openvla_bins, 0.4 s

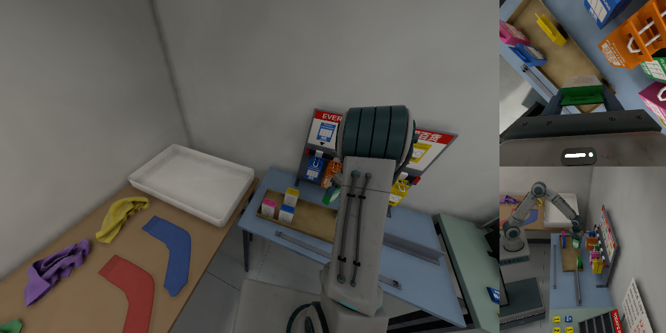R 372 103 765, -7 65 76, 86 -35 38, 65. Base. Camera 817, 0 -74 -68

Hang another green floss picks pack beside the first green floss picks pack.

162 135 124 128 205 198 143 128 128 128
